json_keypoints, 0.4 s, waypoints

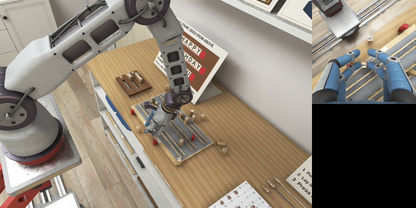R 610 -29 53, -37 25 -90, 57 82 -1, 17, tips 18 -16 146, 18 17 146, -18 16 146, -18 -16 147. Base. Camera 294 -554 834, 38 59 -72, 85 -53 1
{"arm": {"points": [654.0, -58.7, 160.4, 599.6, -44.2, 52.8, 620.5, -14.1, 52.6], "thumb": [18.4, -16.1, 146.3], "index": [18.4, 16.6, 146.4], "middle": [-18.4, 16.4, 146.4], "ring": [-18.4, -15.8, 146.8]}, "base": [0.0, 0.0, 0.000]}

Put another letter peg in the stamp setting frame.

{"arm": {"points": [653.9, -58.7, 173.2, 603.4, -38.9, 65.5, 616.9, -19.4, 65.4], "thumb": [18.4, -9.8, 146.3], "index": [18.4, 9.0, 146.5], "middle": [-18.4, 12.9, 146.5], "ring": [-18.4, -10.4, 146.4]}}
